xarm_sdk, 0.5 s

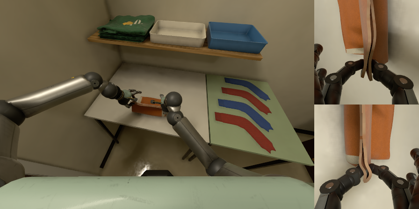R 552 -44 885, 47 12 -87, 88 -5 47, 1, tips 0 -10 145, 23 78 145, 0 9 147, -23 77 145. L 592 163 887, 39 -30 -87, -82 33 -47, 0, tips 0 10 145, 23 -78 145, 0 -8 147, -23 -78 145. Base. Head 0 53. Camera 130 1 1467, 60 0 -80, 0 -100 0
right.set_servo_cartesian([552.0, -44.4, 884.8, 151.7, -7.5, 90.8])
right.set_gripper_position(6)
right.move_thumb(0.0, -9.7, 145.2)
right.move_index(23.0, 77.5, 144.8)
right.move_middle(0.0, 8.9, 147.2)
right.move_ring(-23.0, 77.3, 145.3)
left.set_servo_cartesian([592.4, 162.9, 887.0, -151.5, -6.6, -115.6])
left.set_gripper_position(0)
left.move_thumb(0.0, 9.8, 145.4)
left.move_index(23.0, -77.8, 145.0)
left.move_middle(0.0, -7.8, 146.8)
left.move_ring(-23.0, -77.8, 145.0)
base.move(0.0, 0.0, 0.0)
head.move(0.0, 52.6)

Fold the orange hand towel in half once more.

right.set_servo_cartesian([554.6, -45.6, 884.8, 152.4, -7.3, 90.3])
right.set_gripper_position(0)
right.move_thumb(0.0, 23.1, 122.6)
right.move_index(23.0, 78.1, 144.8)
right.move_middle(0.0, -39.1, 108.2)
left.set_servo_cartesian([594.7, 163.0, 887.4, -152.3, -6.5, -115.1])
left.move_thumb(0.0, -24.1, 123.0)
left.move_index(23.0, -78.3, 145.2)
left.move_middle(0.0, 39.5, 108.5)
left.move_ring(-23.0, -78.3, 145.2)
base.move(-0.1, 0.1, 0.0)
head.move(-0.2, 52.6)
